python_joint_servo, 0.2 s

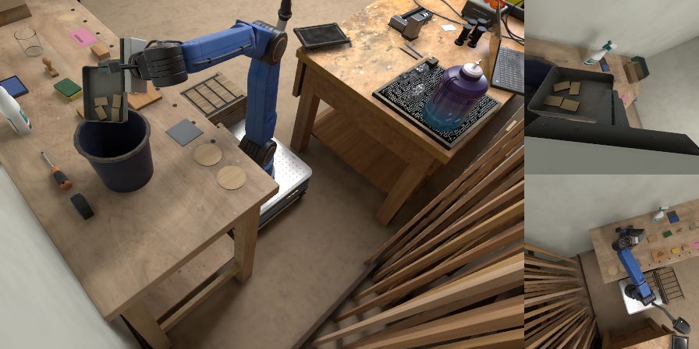R joints 76 -3 76 -64 97 20, 151 -586 357, -86 -23 -45, -51 47 72, 3. Camera 1015 -860 1028, -39 44 -81, 68 73 7
arm.servo_j([1.322, -0.054, 1.319, -1.115, 1.697, 0.349])
arm.gripper.move(0.003)

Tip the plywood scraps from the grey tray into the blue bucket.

arm.servo_j([1.274, -0.028, 1.350, -1.278, 1.698, 0.172])
arm.gripper.move(0.000)
